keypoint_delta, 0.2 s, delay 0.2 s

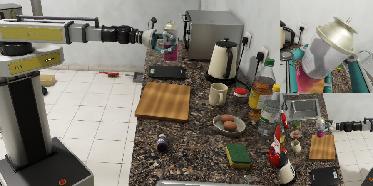R 159 366 1168, 94 4 -33, -33 0 -94, 46, tips 0 -52 146, 12 15 143, -14 16 143. Camera 665, 0 47 88, 100 -1 0

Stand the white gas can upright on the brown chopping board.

R501545500494499487504500515t500515499i494489495m508488494
